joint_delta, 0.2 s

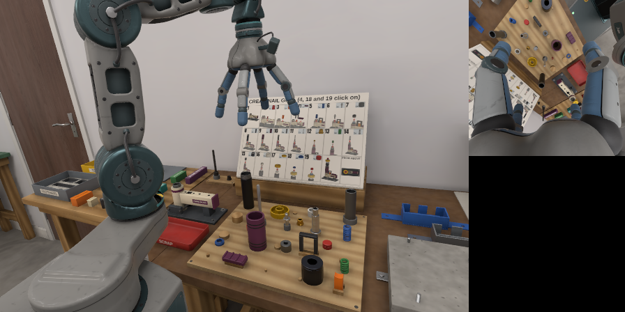R joints -11 49 -3 88 2 95 -131, 462 -159 341, 0 0 -100, 0 100 0, 160, tips 0 -93 158, 93 0 158, 0 93 158, -93 0 158. Torso joints 569. Base. Camera -156 -351 446, 88 37 -31, 35 -93 -11

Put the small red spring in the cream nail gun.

R427599538459479503495500
